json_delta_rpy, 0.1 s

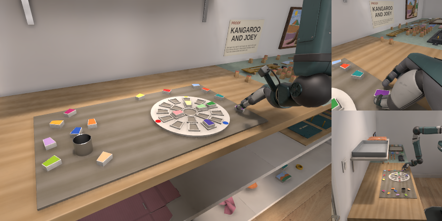R 502 -173 33, 67 24 -70, 36 -93 3, 13, tips 15 27 124, 16 65 125, 7 44 68. Base. Camera 134 352 318, 74 -46 -48, -51 -86 4

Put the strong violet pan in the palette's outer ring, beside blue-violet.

{"arm": {"position": {"x": 0.1, "y": -0.3, "z": 1.2}, "rotation": {"roll": -2.3, "pitch": 5.4, "yaw": 3.7}, "grip": 0.25, "middle": {"middle_x": -1.0, "middle_y": -0.1, "middle_z": 1.6}}}
